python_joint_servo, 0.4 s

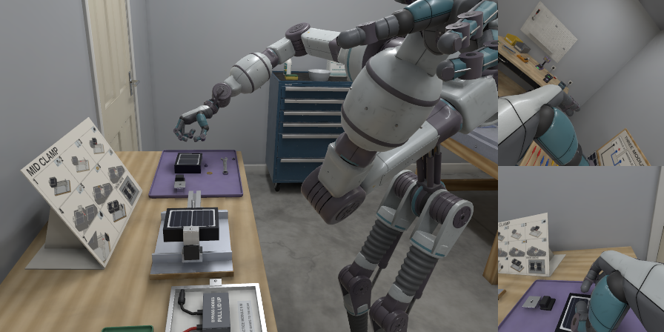R joints 30 94 -43 104 133 -11 5, 608 -525 108, 23 64 -74, 94 -34 0, 9, tips 24 37 133, 26 79 135, 9 54 93. L joints 71 -4 30 130 -28 -89 57, 637 526 578, 97 7 -23, 7 -100 -1, 119, tips 21 14 152, 30 -130 154, 6 -130 154. Torso joints 527. Base. Camera 941 859 612, -36 -85 -39, -93 38 3
right.servo_j([0.517, 1.640, -0.748, 1.811, 2.321, -0.187, 0.092])
right.gripper.move(0.009)
right.move_thumb(0.024, 0.037, 0.133)
right.move_index(0.026, 0.079, 0.135)
right.move_middle(0.009, 0.054, 0.093)
left.servo_j([1.241, -0.063, 0.523, 2.269, -0.489, -1.550, 1.002])
left.gripper.move(0.119)
left.move_thumb(0.021, 0.014, 0.152)
left.move_index(0.030, -0.130, 0.154)
left.move_middle(0.006, -0.130, 0.154)
torso.move(0.527)
base.move(0.000, 0.000, 0.000)

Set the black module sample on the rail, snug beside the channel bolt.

right.servo_j([0.605, 1.619, -0.869, 1.750, 2.554, -0.209, -0.173])
left.servo_j([1.238, -0.063, 0.524, 2.268, -0.489, -1.549, 1.003])
left.move_thumb(0.021, 0.013, 0.152)
